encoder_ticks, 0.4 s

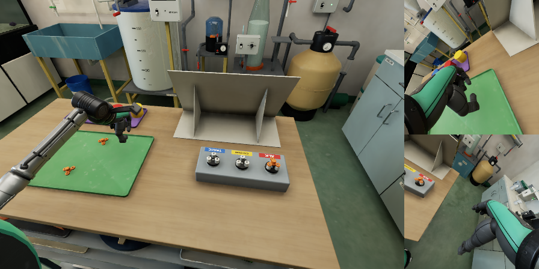R joints 35 112 -26 137 84 -53 44, 381 -321 257, -1 0 -100, 100 0 -1, 96, tips 15 -12 123, 21 106 124, 4 106 125, -13 107 122, -28 104 102. L joints 13 49 -2 99 33 -73 28, 511 435 75, -2 1 -100, -94 -33 1, 13, tips 17 -27 106, 17 -67 107, 6 -43 74, -10 -40 66, -21 -39 60. Torso joints 328. Base. Head 17 39. Camera 103 25 532, 71 23 -66, 30 -96 -1
2452,3325,1750,3602,3009,1440,2544,96,15,-12,123,21,106,124,4,106,125,-13,107,122,-28,104,102,2199,2602,2021,3178,2422,1219,2368,13,17,-27,106,17,-67,107,6,-43,74,-10,-40,66,-21,-39,60,328,0,0,2048,2244,2492

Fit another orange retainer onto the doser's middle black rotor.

2451,3324,1751,3601,3009,1439,2544,96,15,-12,123,21,106,124,4,106,125,-13,107,122,-28,104,102,2217,2644,2057,2973,2582,1354,2112,13,17,-27,106,17,-67,108,6,-43,74,-10,-40,66,-21,-39,60,328,0,0,2048,2243,2492
